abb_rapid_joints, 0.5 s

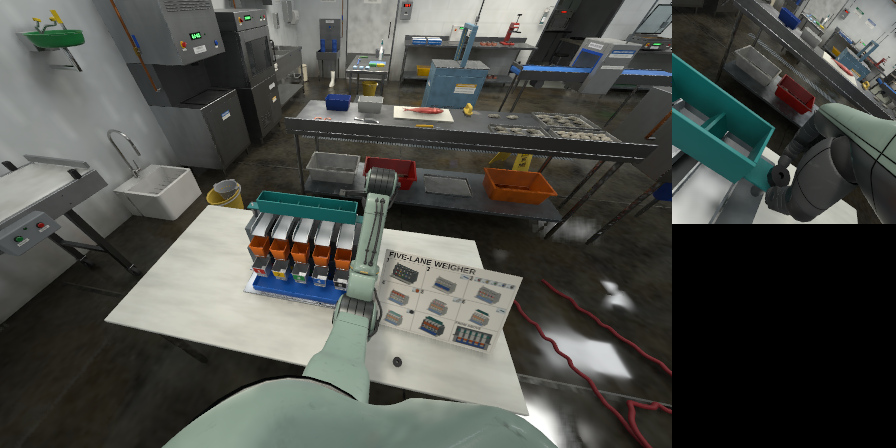R joints 49 39 100 3 -101 -3, 538 -478 318, 0 0 -100, 71 -70 0, 17, tips 20 30 149, 21 79 150, 9 54 84, -13 51 75. Torso joints 659. Base. Head -33 45. Camera 98 -45 881, 59 -39 -71, -55 -83 0
MoveAbsJ [48.7,38.5,99.6,2.5,-101.0,-2.7], vmax, fine, tool0;
g_MoveTo 17.0;
Set_thumb [19.7,30.3,148.9];
Set_index [21.1,78.6,150.2];
Set_middle [8.6,54.1,84.2];
Set_ring [-13.4,50.9,74.9];
Set_torso [658.6];
Set_base [0.0,0.0,0.0];
Set_head [-33.5,45.1];

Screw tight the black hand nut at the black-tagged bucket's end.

MoveAbsJ [48.7,38.6,99.5,2.5,-101.0,-2.7], vmax, fine, tool0;
g_MoveTo 0.7;
Set_thumb [2.6,42.4,149.2];
Set_index [37.0,67.0,149.5];
Set_middle [8.6,54.1,83.4];
Set_ring [-13.4,50.9,75.0];
Set_base [0.1,0.0,0.0];
Set_head [-33.7,45.1];
